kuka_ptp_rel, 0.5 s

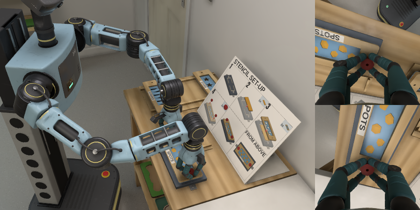R joints 64 29 -49 65 -123 102 161, 591 -249 50, 0 0 -100, 73 69 0, 1, tips 19 -9 130, 19 9 130, -19 11 130, -19 -12 131. L joints 86 -4 -93 59 -92 86 -166, 507 -68 51, 0 0 -100, -65 76 1, 3, tips 19 10 130, 19 -10 130, -19 -11 131, -19 10 130. Torso joints 590. Base. Camera 552 -961 952, -8 76 -65, 99 11 0

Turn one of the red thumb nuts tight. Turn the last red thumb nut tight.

R: PTP_REL {A1 3.01, A2 1.69, A3 -5.76, A4 -0.69, A5 5.11, A6 -2.29, A7 -49.43}
R: GRIP(19.3)
R: SET_thumb({thumb_x 0.0, thumb_y -2.3, thumb_z 0.1})
R: SET_index({index_x 0.0, index_y 2.0, index_z 0.9})
R: SET_middle({middle_x 0.0, middle_y 2.3, middle_z 0.3})
R: SET_ring({ring_x 0.0, ring_y -3.7, ring_z -0.2})
L: PTP_REL {A1 -0.25, A2 0.05, A3 0.46, A4 0.08, A5 -0.33, A6 0.07, A7 53.49}
L: GRIP(19.4)
L: SET_thumb({thumb_x -0.1, thumb_y 1.7, thumb_z 0.3})
L: SET_index({index_x 0.0, index_y -3.3, index_z 0.4})
L: SET_middle({middle_x 0.0, middle_y -2.6, middle_z 0.5})
L: SET_ring({ring_x 0.0, ring_y 2.7, ring_z 0.4})
